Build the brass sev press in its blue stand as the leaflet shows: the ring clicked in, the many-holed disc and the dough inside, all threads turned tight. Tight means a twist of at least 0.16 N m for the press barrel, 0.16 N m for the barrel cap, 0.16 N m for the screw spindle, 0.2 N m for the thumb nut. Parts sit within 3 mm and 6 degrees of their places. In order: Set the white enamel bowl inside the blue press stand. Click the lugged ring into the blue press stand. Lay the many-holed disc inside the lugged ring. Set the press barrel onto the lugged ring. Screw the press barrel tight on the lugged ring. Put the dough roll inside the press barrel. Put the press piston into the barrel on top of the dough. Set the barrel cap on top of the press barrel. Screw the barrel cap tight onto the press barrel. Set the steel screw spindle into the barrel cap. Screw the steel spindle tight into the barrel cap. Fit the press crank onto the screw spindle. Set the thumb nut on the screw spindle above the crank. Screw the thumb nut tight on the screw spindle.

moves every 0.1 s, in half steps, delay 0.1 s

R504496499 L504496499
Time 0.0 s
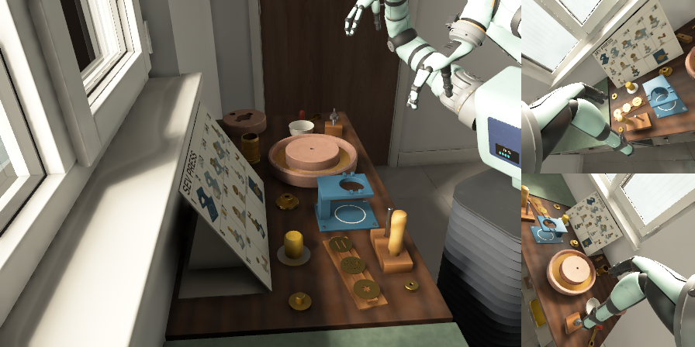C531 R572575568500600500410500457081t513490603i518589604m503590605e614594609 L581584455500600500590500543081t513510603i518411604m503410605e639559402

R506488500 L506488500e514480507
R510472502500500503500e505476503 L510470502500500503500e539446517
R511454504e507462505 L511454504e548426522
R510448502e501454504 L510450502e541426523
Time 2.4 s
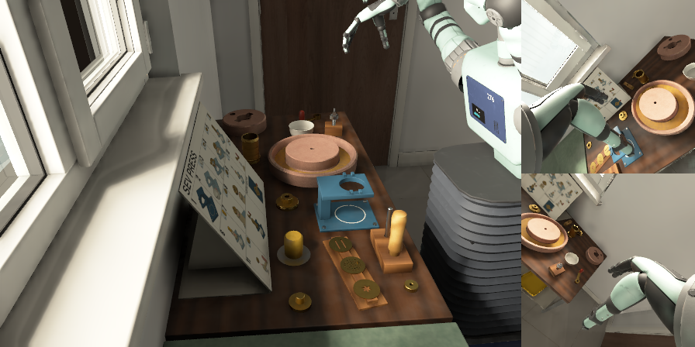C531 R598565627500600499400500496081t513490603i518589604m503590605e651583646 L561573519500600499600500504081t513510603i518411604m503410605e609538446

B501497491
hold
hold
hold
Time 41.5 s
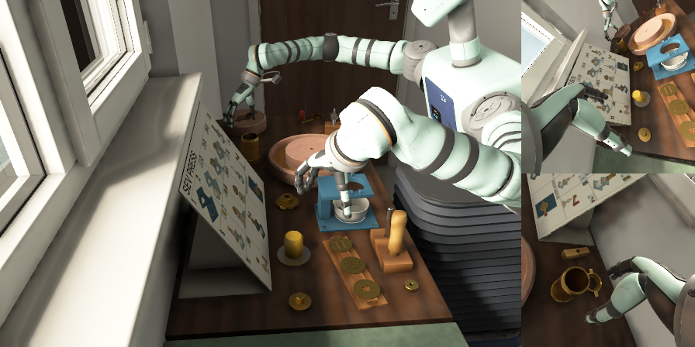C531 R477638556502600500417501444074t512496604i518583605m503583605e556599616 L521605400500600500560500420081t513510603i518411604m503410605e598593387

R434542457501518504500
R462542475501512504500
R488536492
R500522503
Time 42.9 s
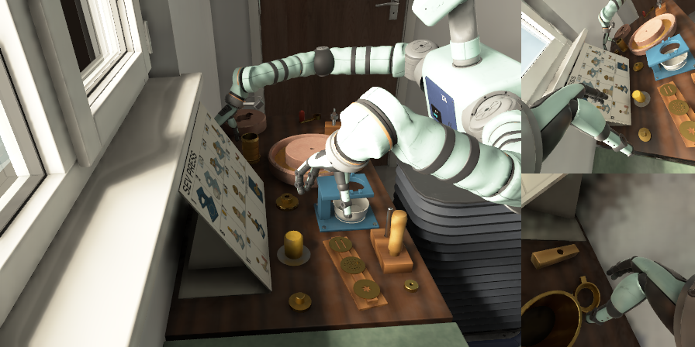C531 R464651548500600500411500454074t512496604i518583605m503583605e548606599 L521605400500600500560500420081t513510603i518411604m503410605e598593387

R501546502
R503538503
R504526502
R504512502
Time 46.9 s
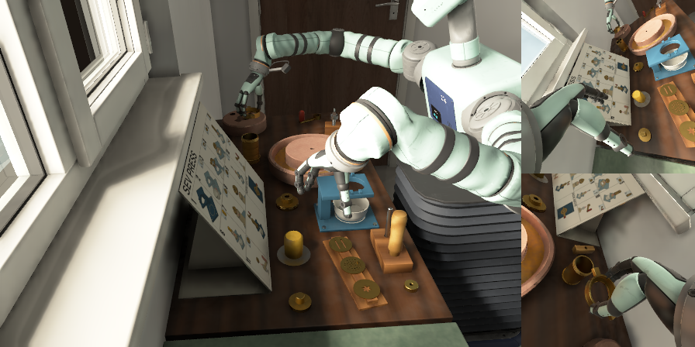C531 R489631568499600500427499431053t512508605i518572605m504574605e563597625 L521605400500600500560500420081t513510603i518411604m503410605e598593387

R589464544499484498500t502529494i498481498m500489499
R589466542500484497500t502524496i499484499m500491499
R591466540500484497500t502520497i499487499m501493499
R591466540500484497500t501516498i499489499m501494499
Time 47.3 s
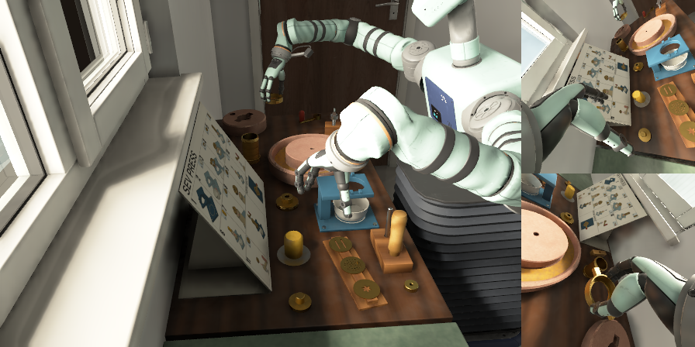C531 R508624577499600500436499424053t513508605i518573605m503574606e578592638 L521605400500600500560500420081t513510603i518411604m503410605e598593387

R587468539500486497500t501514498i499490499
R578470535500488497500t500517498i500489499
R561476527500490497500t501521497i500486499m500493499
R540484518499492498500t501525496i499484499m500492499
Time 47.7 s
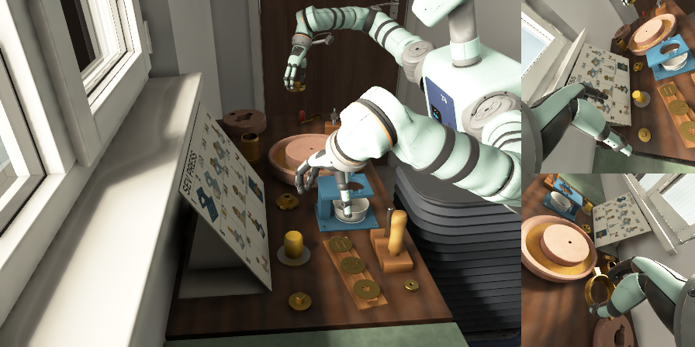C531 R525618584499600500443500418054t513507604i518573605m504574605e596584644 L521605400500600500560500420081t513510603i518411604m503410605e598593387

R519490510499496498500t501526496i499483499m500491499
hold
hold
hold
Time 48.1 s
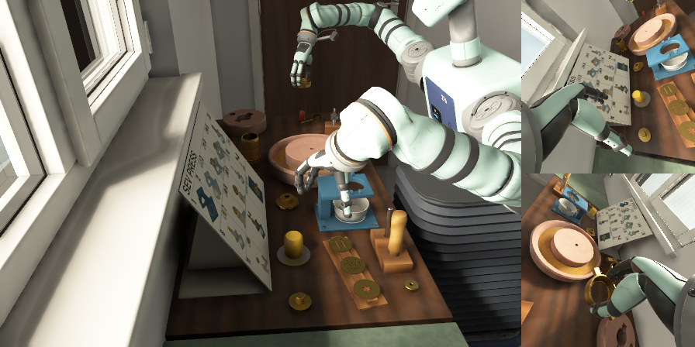C531 R529616586500600499445499416053t513508604i518573605m503574605e601582645 L521605400500600500560500420081t513510603i518411604m503410605e598593387

R504494502 L504494502
R506482500e497494500 L507482502e497490503
R506464500e496484501 L508462501500500503500e498474504
R507448502e493478501 L507448499e498460507
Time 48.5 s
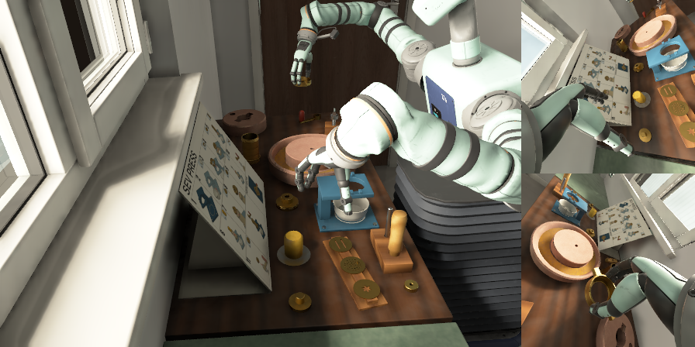C531 R529614586500600500445500416053t513508604i518573605m503574605e602581645 L521602400500600500560500420081t513510603i518411604m503410605e598592387

R507446502e490480501 L506448500e492456509
R503454500e486488499 L501454502e489460512
R497466500e486492499 L497466503e489464512
R496484501e487496498 L496484501500500497500e492476509
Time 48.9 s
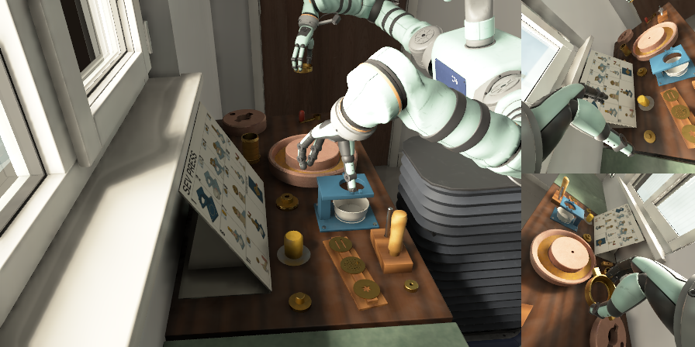C531 R530603586500600499445499416053t513508604i518573605m503574605e601576645 L522591400499600500560501420081t513510603i518411604m503410605e598582389

R497496500e489508499 L497498500e494488505
Re492510499 Le494502502
hold
hold
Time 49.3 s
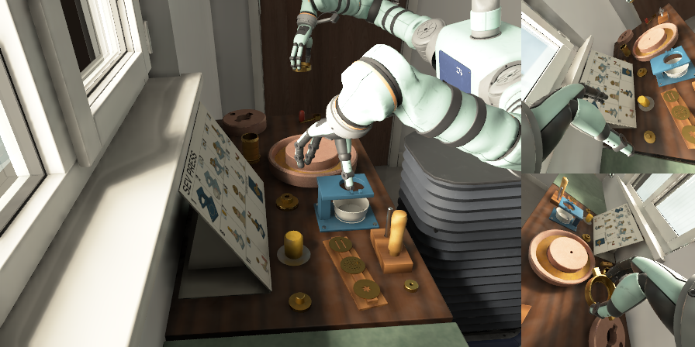C531 R529603586500600499445500416053t513508604i518573605m503574605e599576645 L521591400500600500560500420081t513510603i518411604m503410605e597579390

hold
B499503500
B497513500
B493528499
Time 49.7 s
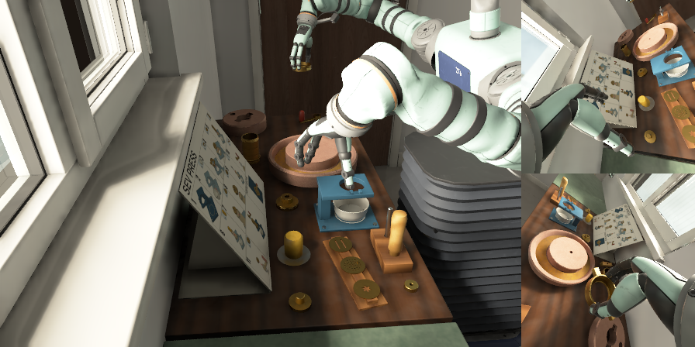C531 R529603586500600499445499416053t513508604i518573605m503574605e600576645 L521591400500600500560500420081t513510603i518411604m503410605e597579389

B489541498
B487549498
B486552498
B486549498
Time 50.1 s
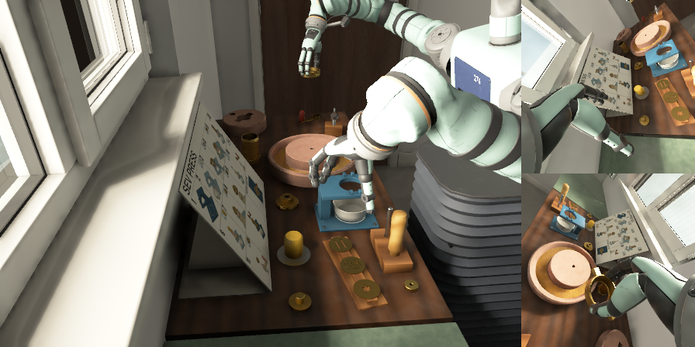C531 R535602567500600500445500417053t513508604i518573605m503574605e605576629 L526591380500600500560500420081t513510603i518411604m503410605e602579373

B489540499
B493528499
B497513500
hold
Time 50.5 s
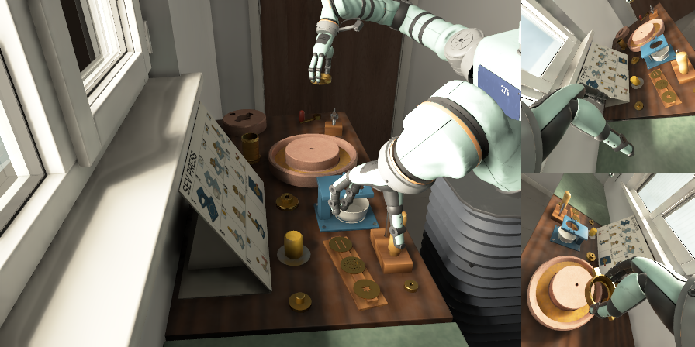C531 R540602551500600500444500417053t513508604i518573605m503574605e611576612 L531591365500600501559501419081t513510603i518411604m503410605e606579356

hold
hold
hold
hold
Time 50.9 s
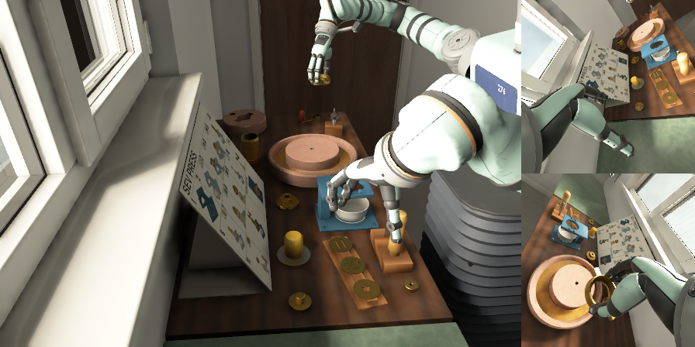C531 R539603553500600499444499417053t513508604i518573605m503574605e611576611 L530591367500600500559500420081t513510603i518411604m503410605e606579355

hold
hold
hold
hold
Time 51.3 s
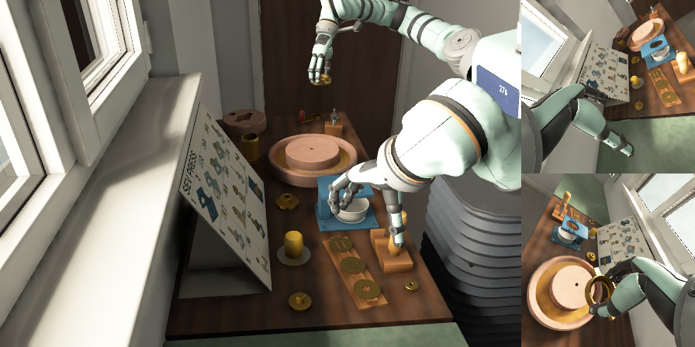C531 R539603552500600500444500417053t513508604i518573605m503574605e611576611 L530591366500600500559500420081t513510603i518411604m503410605e606579355

R505498485500502500500
R507500465500504500500
R510512438500508500500
R513526417500510500500
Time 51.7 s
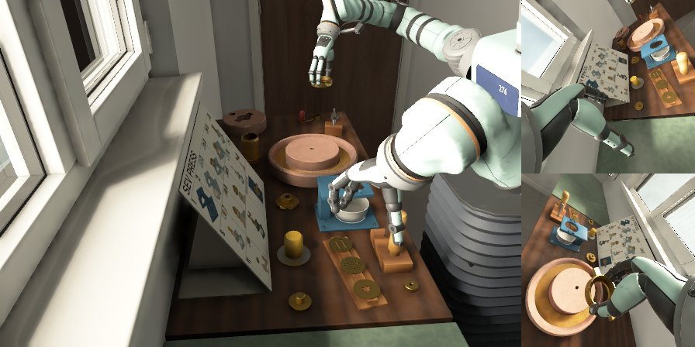C531 R540604547500600500442500418053t512508604i518573605m503574605e609577611 L530591366500600500559500420081t513510603i518411604m503410605e606579355

R514534406501512502500
R514536400498514501500
R515534399498512501500
R515534399498512501500
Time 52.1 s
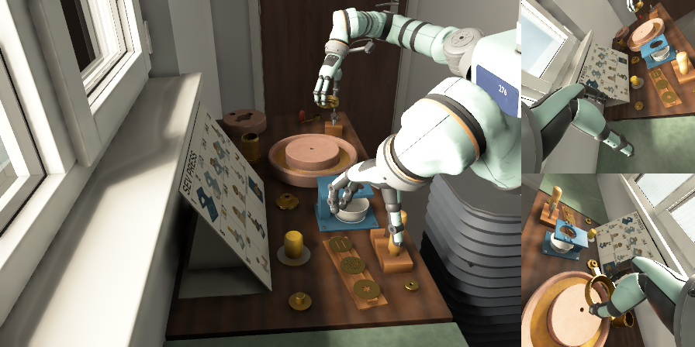C531 R542612526500600500435500424053t512508604i518573605m503574605e598582606 L530591366500600500559500420081t513510603i518411604m503410605e606579355

R515536399498512501500
R515536399498512501500
R515534399498514501500
R514536400498514501500
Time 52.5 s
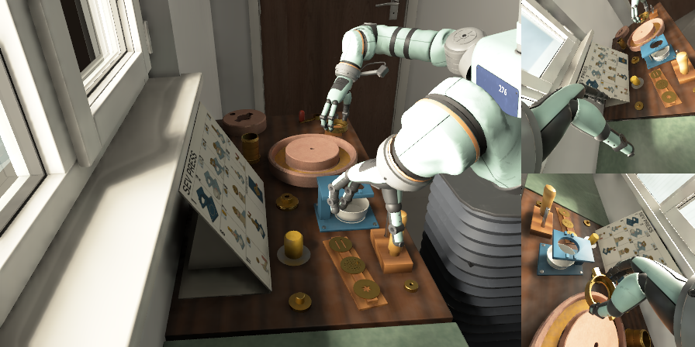C531 R545620504500600500428500431053t512508604i518573605m503574605e582587594 L530591366500600500559500420081t513510603i518411604m503410605e606579355

R514536400498512501500
R515534402500512500500
R515534405500512500500
R513532412498512501500e468530406
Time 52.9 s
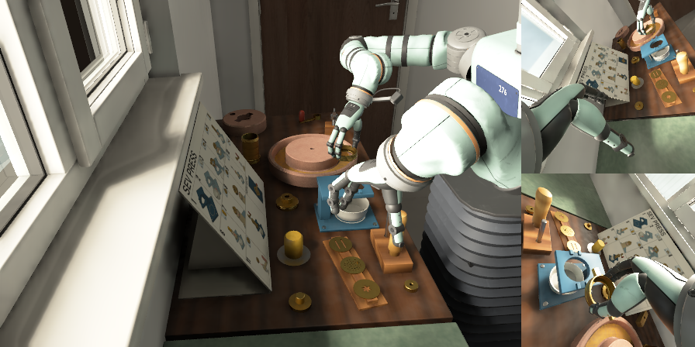C531 R547629482501600501422501438053t512508604i518573605m503574605e569592574 L530591366500600500559500420081t513510603i518411604m503410605e606579355

R512524434498510501500
R510514457498506501500
R507506481
hold
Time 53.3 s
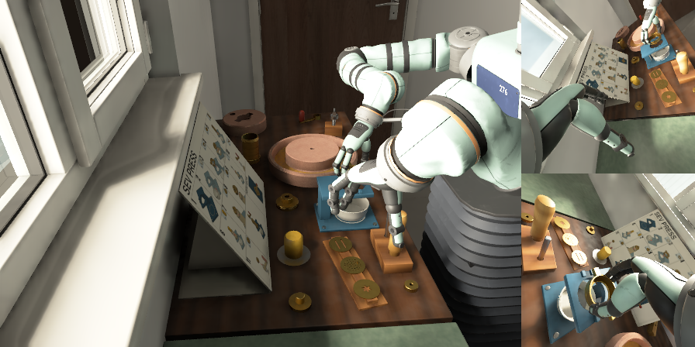C531 R549634469500600500418500443053t512508604i518573605m503574605e563596558 L530591366500600500559500420081t513510603i518411604m503410605e606579355

hold
R501496502
hold
hold
hold
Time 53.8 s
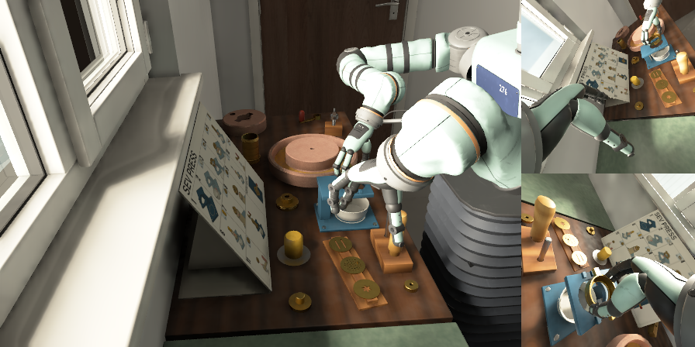C531 R548634469500600500418500443053t512508604i518573605m503574605e563596557 L530591366500600500559500420081t513510603i518411604m503410605e606579355

hold
R504502502500502494500
R504508502501502492500
R504510499501502489500
R504508499502502490500
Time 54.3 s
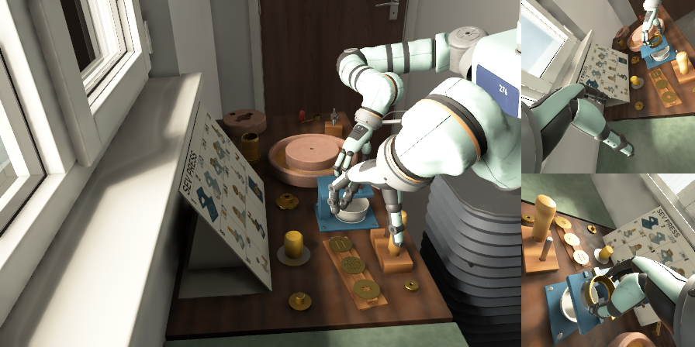C531 R549635469504600500418503443053t512508604i518573605m503574605e563597557 L530591366500600500559500420081t513510603i518411604m503410605e606579355

R503506500
R503504503499500498500
R501502504
R501500504
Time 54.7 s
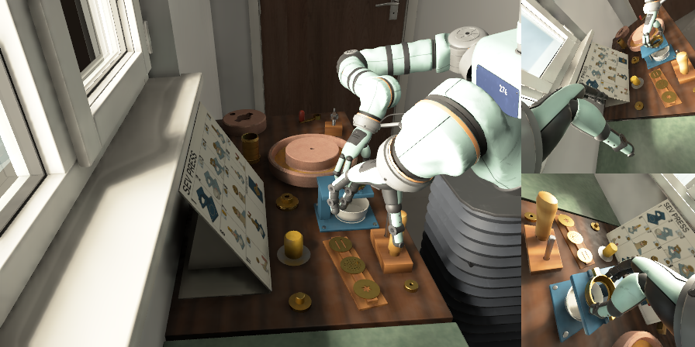C531 R549638468509600501417507444053t512508604i518573605m503574605e563598556 L530591366500600500559500420081t513510603i518411604m503410605e606579355

R501500502
R501500502
R500500500
R498498501
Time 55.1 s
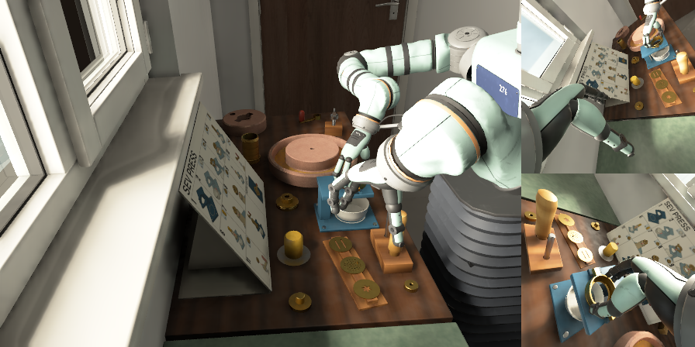C531 R549639468509600500417507444053t512508604i518573605m503574605e563599557 L530591366500600500559500420081t513510603i518411604m503410605e606579355

R496498501
R494500502500500503500
R500498503500500506500
R503498503499500508500
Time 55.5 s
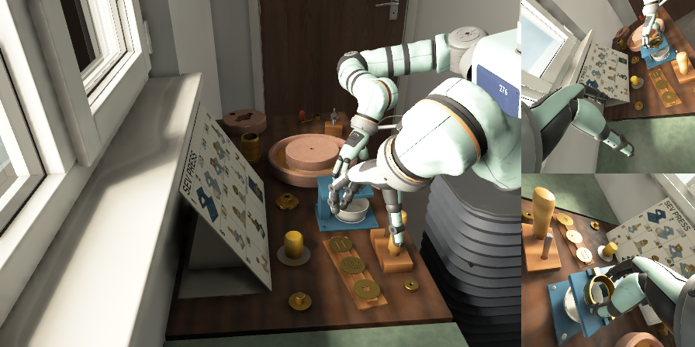C531 R548639468508600500417507444053t512507604i518572605m503573605e564599556 L530591366500600500559500420081t513510603i518411604m503410605e606579355

R503498503499498511500t501525496i498485499m501492499
R504498502501498510500
R504498502500502506500
R504498502498506504500
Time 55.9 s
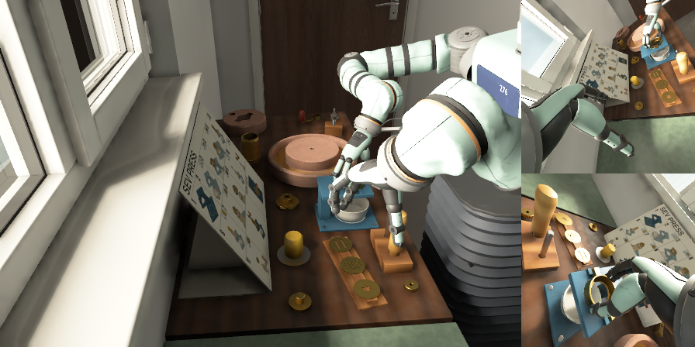C531 R548639468501600500418501443053t513507604i517572606m504573605e564600557 L530591366500600500559500420081t513510603i518411604m503410605e606579355

hold
Rt502526495i499484498
R501496502500498500500
hold
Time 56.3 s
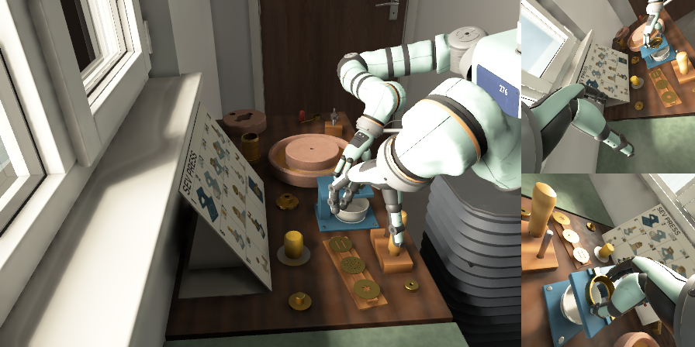C531 R548639468499600500416499445053t512507604i517572606m504573605e564600556 L530591366500600500559500420081t513510603i518411604m503410605e606579355

hold
Rt501519498i500488499m501494499
Rt500506500i500496500m500498500
R503498503t500499500i500501500m500501500
Rt500499500m500501500
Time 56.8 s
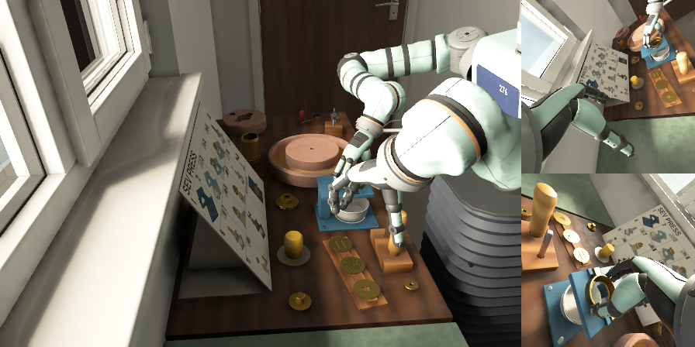C531 R548639468500600500417500445054t512507604i518573605m504574605e564600556 L530591366500600500559500420081t513510603i518411604m503410605e606579355

Rt500499500i499502500m500502500
Rt500498500i499502500m500502500
Rt500494500i500506500m500505500
Rm500504500
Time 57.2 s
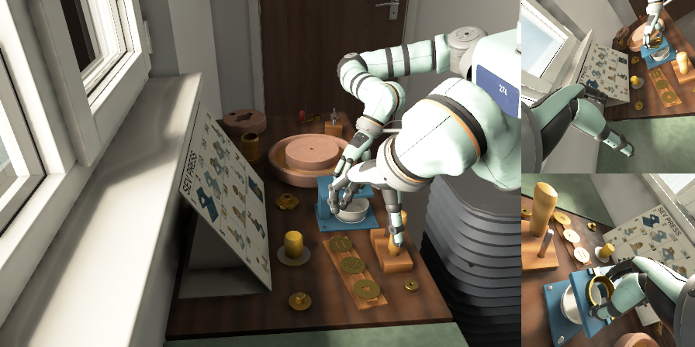C531 R548640468499600500417499445059t512504604i517575605m504576606e564600557 L530591366500600500559500420081t513510603i518411604m503410605e606579355

Rt501497500i501502500m500501500
Rt501500500i501498500
hold
Rt500501500i500499500
hold
hold
R501496502
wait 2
R501486504t500499500i500501500
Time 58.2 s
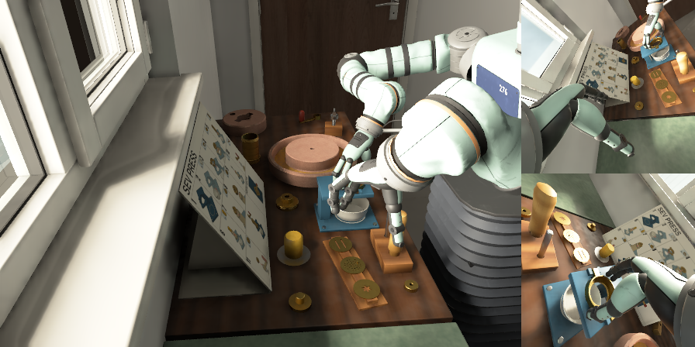C531 R548640468500600500417500445065t513501604i518578605m504578606e564600557 L530591366500600500559500420081t513510603i518411604m503410605e606579355

R500478503
R500476503
R501478502t500504500i500497500m500498500
R503484503t500509500i500491500m500492500
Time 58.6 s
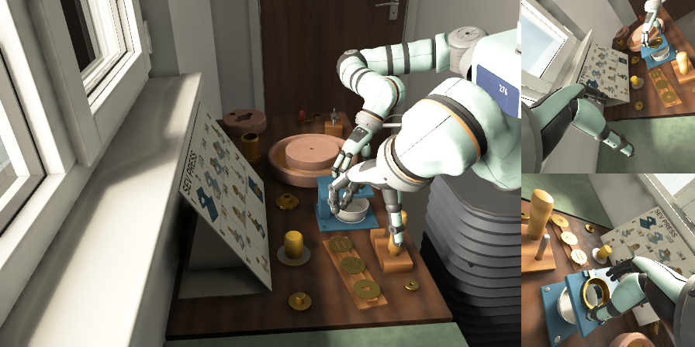C531 R548636469499600500417499445066t513500604i518578605m504578606e563598557 L530591366500600500559500420081t513510603i518411604m503410605e606579355

Rt500504500i500498500m500499499
Rt501518499i500489500m500494499
R501498502t500503500i500497500m500496500
Rt500503500i500496500m500495500
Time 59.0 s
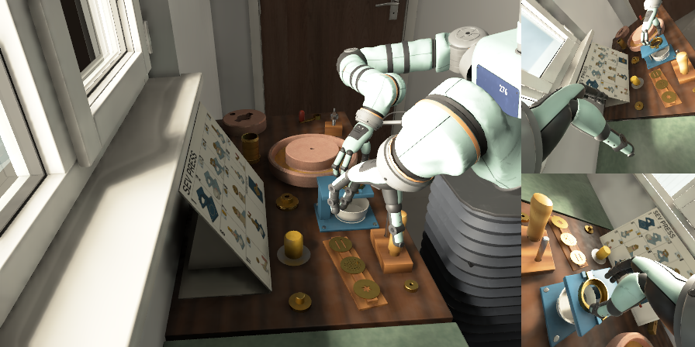C531 R548635469499600500417499445047t513512604i518570606m504573605e563596557 L530591366500600500559500420081t513510603i518411604m503410605e606579355

Rt500503500i500496500m500498500
R504500502t501518497i500488498m500495499
R504502502t500499500i500500499m500498500
R501504502i500504500
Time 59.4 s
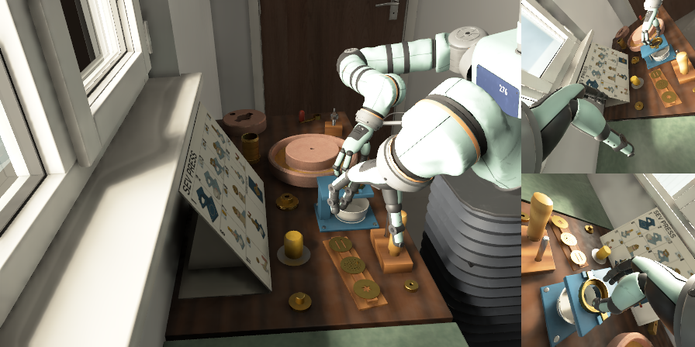C531 R548635469499600500417499445031t513521604i518561605m504567605e563597557 L530591366500600500559500420081t513510603i518411604m503410605e606579355

R501506502
R501508502
R503508503
R503508503
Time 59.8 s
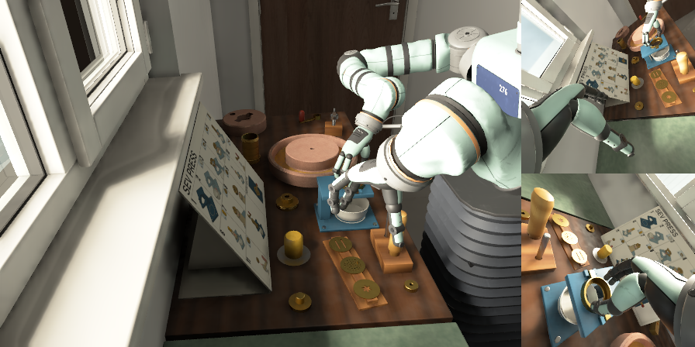C531 R548637469500600500417500445043t513512604i518567605m504567605e563598557 L530591366500600500559500420081t513510603i518411604m503410605e606579355

R501510502
R501516502
R503520503m500501501
R503522503m500501502
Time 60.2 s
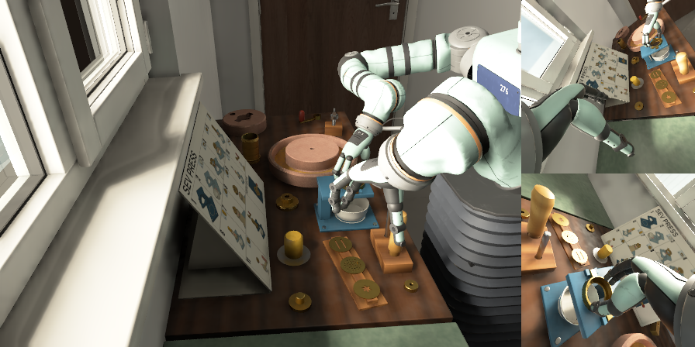C531 R548638469499600499417498445044t513511604i518568605m503567604e564599557 L531591366500600500559500420081t513510603i518411604m503410605e606579355

hold
hold
R503514503
R503506503m500501503
R503498503t500499501
